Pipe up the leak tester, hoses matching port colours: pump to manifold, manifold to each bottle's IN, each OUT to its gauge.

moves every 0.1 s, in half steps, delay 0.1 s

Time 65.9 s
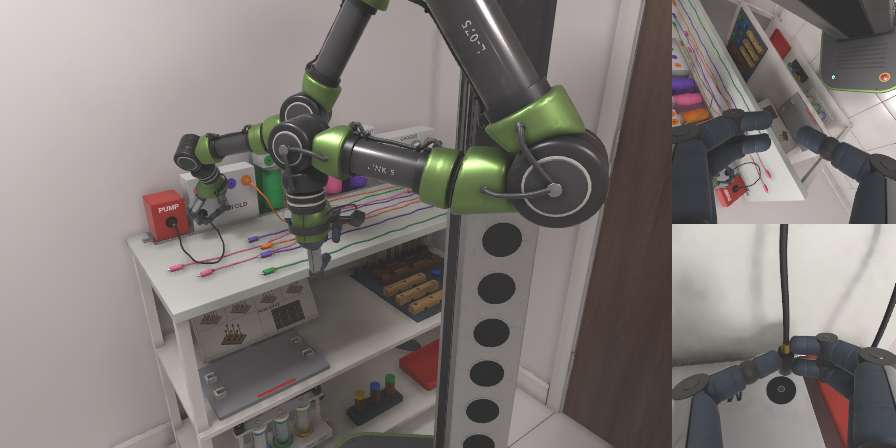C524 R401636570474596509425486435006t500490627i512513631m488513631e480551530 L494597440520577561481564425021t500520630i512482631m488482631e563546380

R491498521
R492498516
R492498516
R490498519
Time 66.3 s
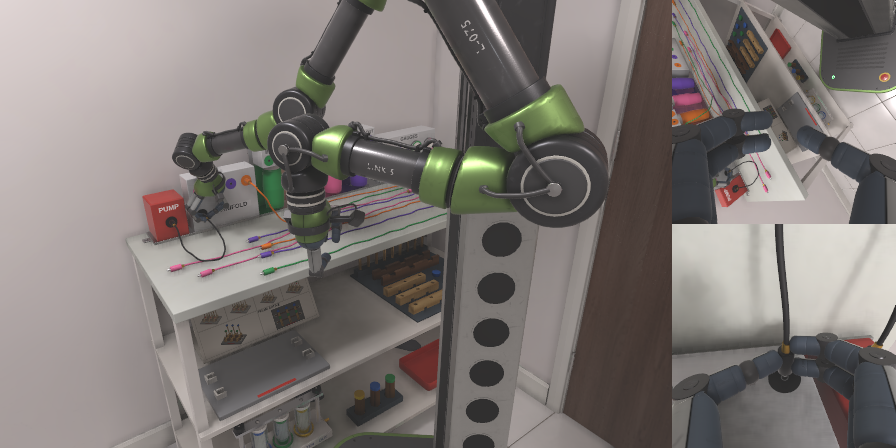C524 R399636574474596510425486436006t500490627i512513631m488513631e477549531 L494597440520577561481564425021t500520630i512482631m488482631e563546380

R485496524500500500500t500509495m500489494
R477496532t500511493i500489494m500488493
R474498537t500512492i500488493m500487492
R476496537i500487493m500486492
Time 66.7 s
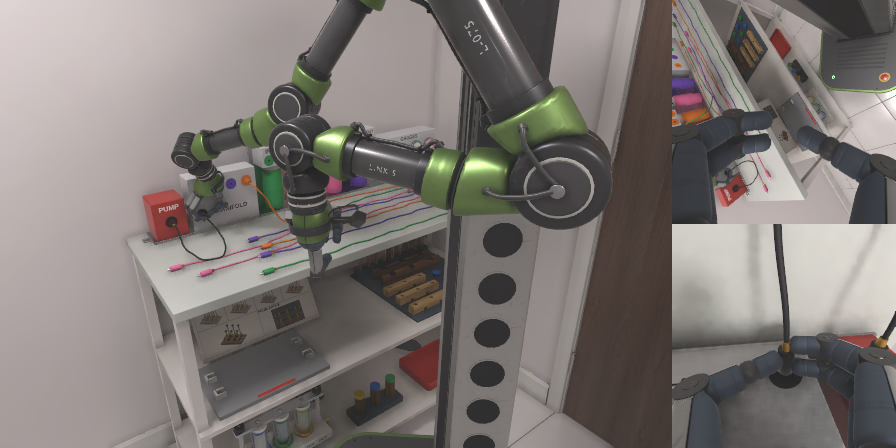C524 R398636575475596510425487435005t500491626i512513631m488513631e472546534 L494597439520577561481564425021t500520630i512482631m488482631e563546380

R482498527t500512493
R489496515
R497496503
R501498498
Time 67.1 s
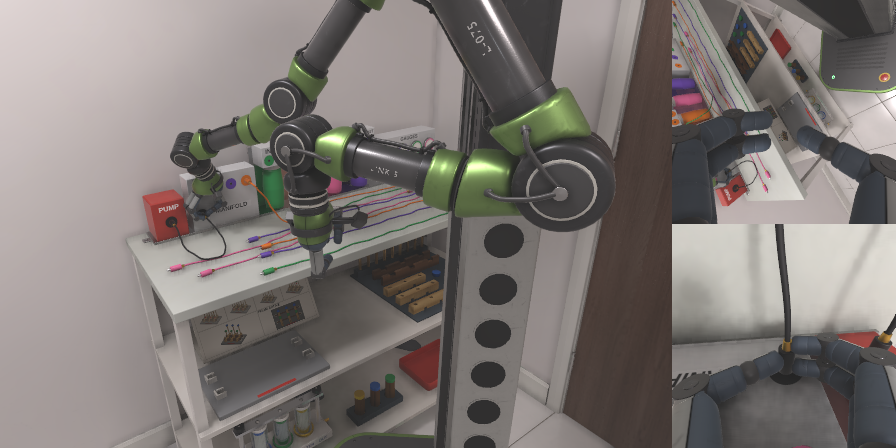C524 R397636576474596510425487435005t500491626i512513630m488513631e473547533 L495597439520577561481564425021t500520630i512482631m488482631e563546380

R503498495
R503498495
R503498497
hold
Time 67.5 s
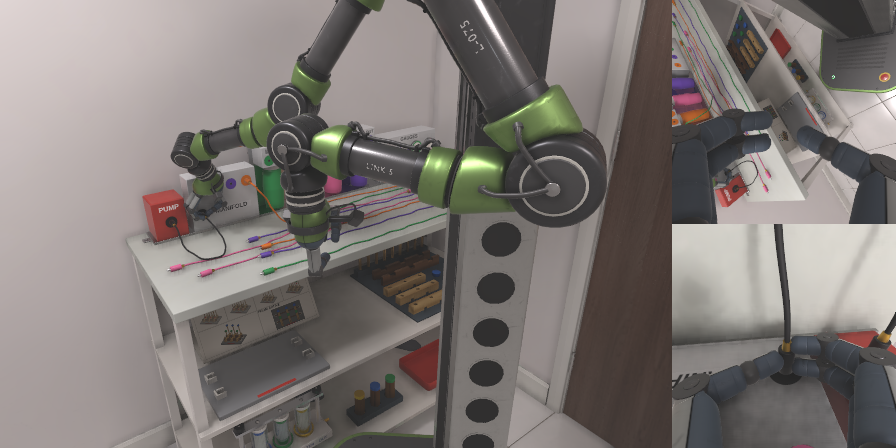C524 R397636576474596510425486436005t500491626i512513631m488513631e475548533 L494597440520577561481564425021t500520630i512482631m488482631e563546381

Rt500510494i500488494m500487493
Rt500508496i500491495m500490494
Rt500507496
Rt500504499i500494497m500494496
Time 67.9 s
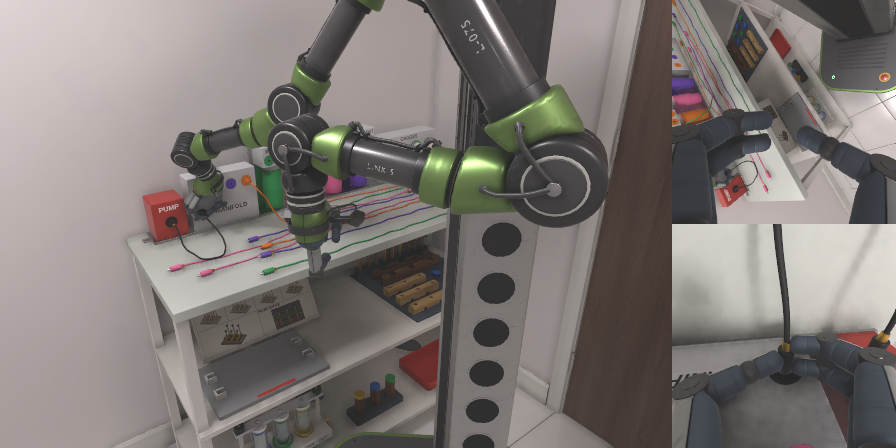C524 R397635576474596510425486436005t500491626i512513631m488513631e475548533 L494597440520577561481564425021t500520630i512482631m488482631e563546380

Rt500496501i500501498m500500498
Rt500490503i500505500m500505499
Rt500490503i500506500m500506500
Rt500491502m500506500
Rt500496501m500503500
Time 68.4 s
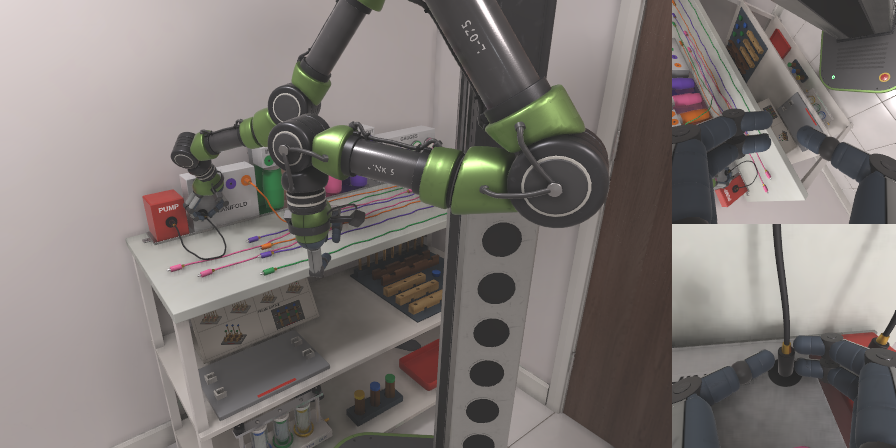C524 R398636575474596510425486436020t500481629i512518631m488518631e475548532 L494597440520577561481564425021t500520630i512482631m488482631e563546380

Rt500499500i500501500m500501500
R502496500t500501500
R507484494500496500500
R511470487500490500500
R516466482500480500500
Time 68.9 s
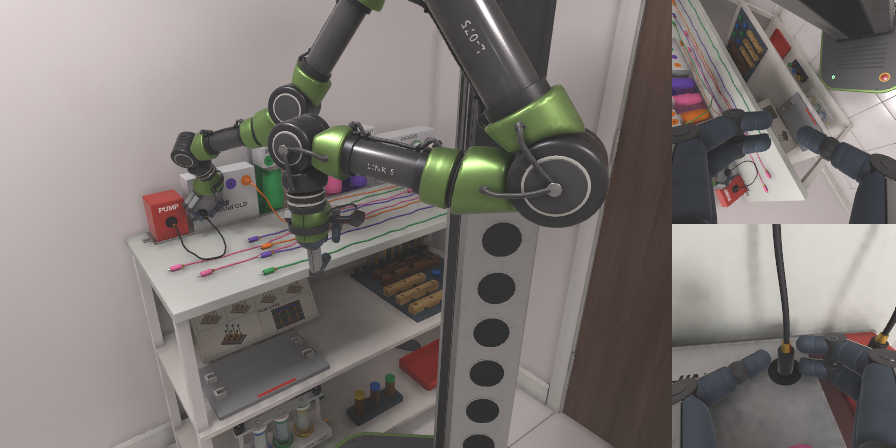C524 R398634575474596510425486435022t500480629i512519631m488519631e477550531 L494597440520577561481564425021t500520630i512482631m488482631e563546380

R521468478502472500500
R525478477502464500500
R526486479504458499500
R527496483504456499500
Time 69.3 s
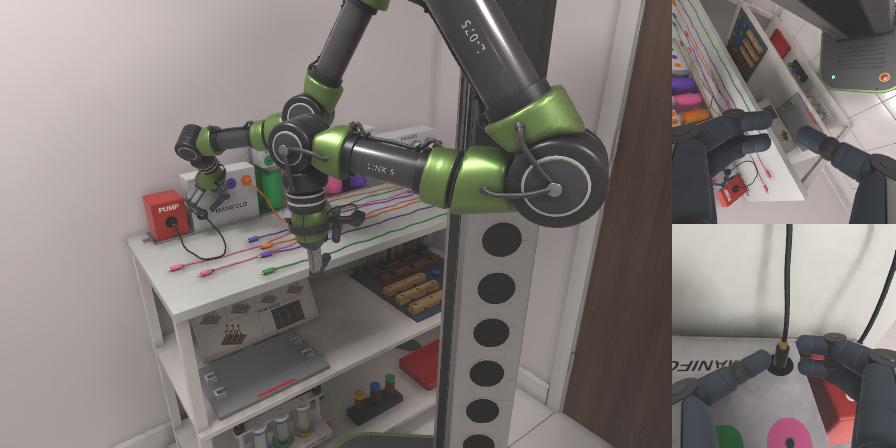C524 R401629571473596506438487423022t500480629i512519631m488519631e487555528 L494597440520577561481564425021t500520630i512482631m488482631e563546380

R529500485504454499500
R531504484502456500500
R534506486502456500500
R535508485502456500500
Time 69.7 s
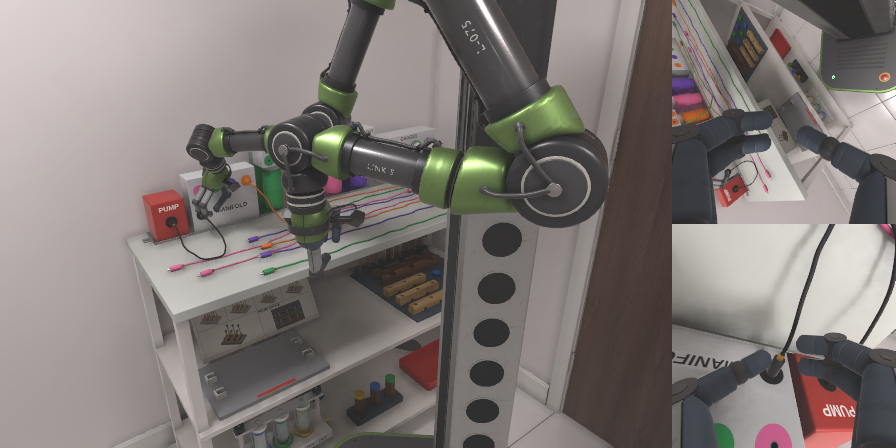C524 R406630568473596500461489408022t500480629i512519631m488519631e496559525 L494597440520577561482564425021t500520630i512482631m488482631e563546380

R538510488502456501500
R543512489500456502500
R547514490500456502500
R553512491500456502500
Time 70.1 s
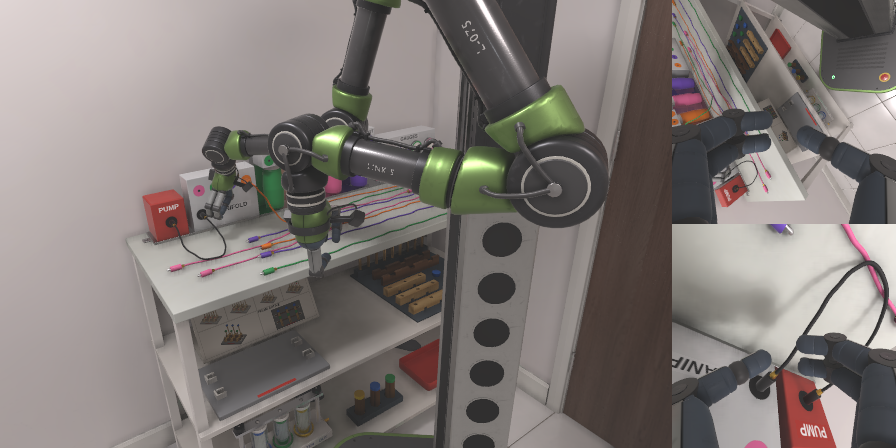C524 R413632566474596493488490401022t500480629i512519631m488519631e506562522 L494597440520577561481564425021t500520630i512482631m488482631e563546380

R562512491500456502500
R568508492501456504500
R570504491501456504500
R564498491503456503500
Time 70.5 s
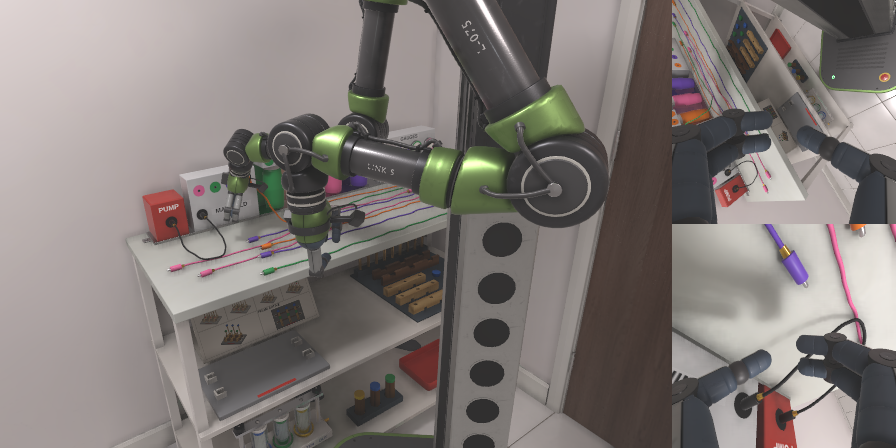C524 R423634565475596487515490402022t500480629i512519631m488519631e519564518 L494597440520577561481564425021t500520630i512482631m488482631e563546380

R555496489503456503500
R544498487505456503500
R534502486505456503500
R524510488505460503500
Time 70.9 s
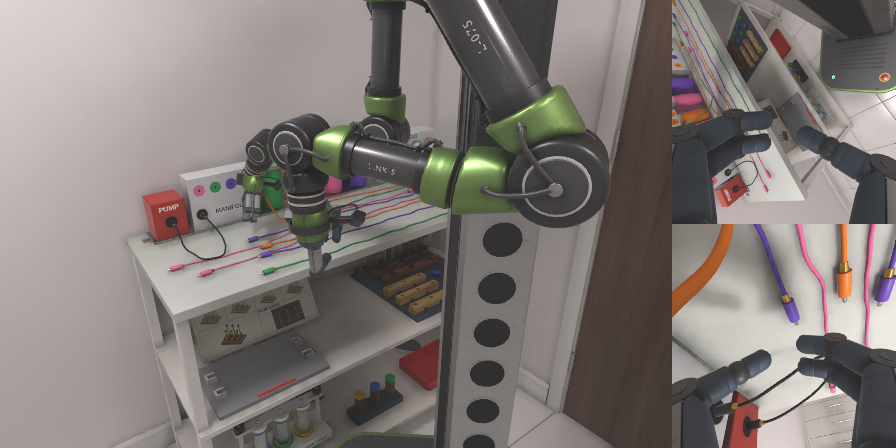C524 R433633562478596482541493409022t500480629i512519631m488519631e527564514 L494597440520577561481564425021t500520630i512482631m488482631e563546380

R516518488505464503500
R509522494503474503500
R505524495502482501500
R503516497
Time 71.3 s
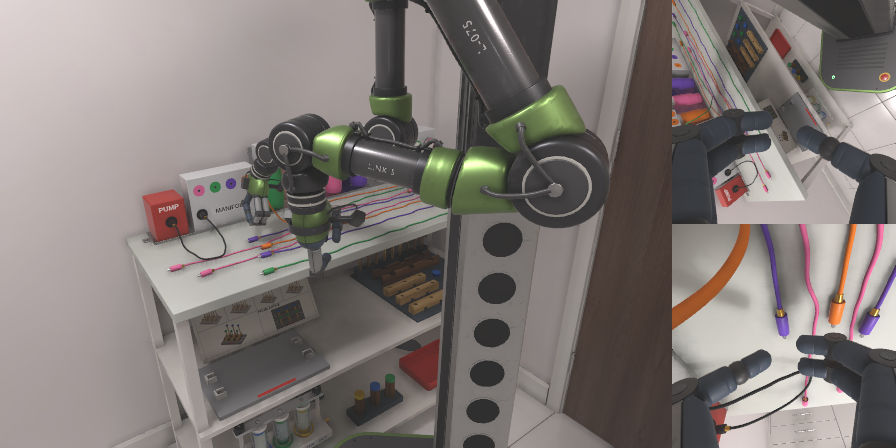C524 R435636561480596481559496419022t500480629i512519631m488519631e529564513 L494597440520577561481564425021t500520630i512482631m488482631e563546380

hold
R500502500500498502500
R502500500
hold
